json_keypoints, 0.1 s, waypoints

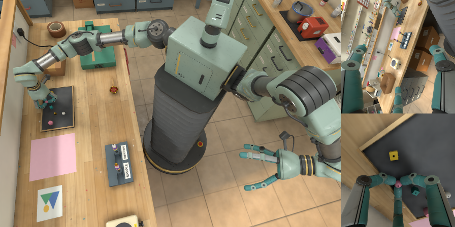R 508 -589 8, 0 0 -100, 20 98 0, 12, tips 0 -14 133, 12 7 133, -13 7 133. L 329 351 382, 38 -79 -49, -89 -18 -41, 142, tips 0 82 147, 71 -41 147, -71 -41 147. Base. Camera 660 190 1037, -44 -19 -88, -57 81 11
{"right": {"points": [507.8, -588.8, 127.9, 504.7, -604.5, 7.9, 511.1, -573.2, 7.9], "thumb": [0.0, -13.9, 133.0], "index": [11.7, 6.7, 133.1], "middle": [-12.8, 7.1, 133.1]}, "left": {"points": [283.4, 445.5, 440.7, 256.9, 336.5, 349.1, 401.7, 365.7, 415.8], "thumb": [0.0, 82.0, 146.6], "index": [71.1, -41.0, 146.5], "middle": [-71.1, -41.0, 146.5]}, "base": [0.0, 0.0, 0.000]}

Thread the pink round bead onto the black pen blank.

{"right": {"points": [507.3, -588.9, 127.6, 505.8, -598.8, 7.6, 509.7, -579.2, 7.6], "thumb": [0.0, -11.7, 132.8], "index": [9.8, 6.3, 131.6], "middle": [-10.9, 6.6, 131.6]}, "left": {"points": [283.7, 445.1, 440.6, 257.2, 336.2, 349.0, 402.0, 365.4, 415.7]}}
